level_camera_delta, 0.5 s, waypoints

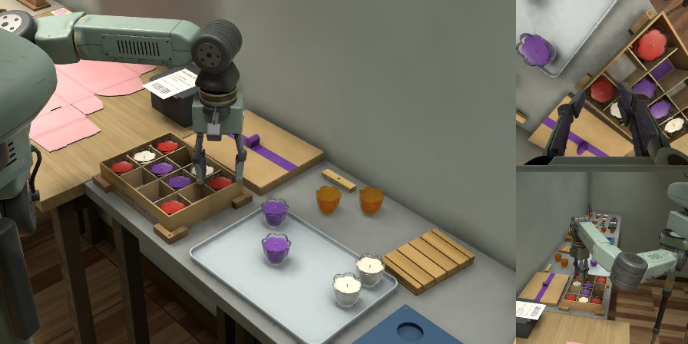R -65 810 1157, 0 100 0, -100 0 6, 54. Base. Camera 877, 0 58 82, 100 0 0

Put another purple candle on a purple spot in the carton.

R522464462500516500500 B500500500
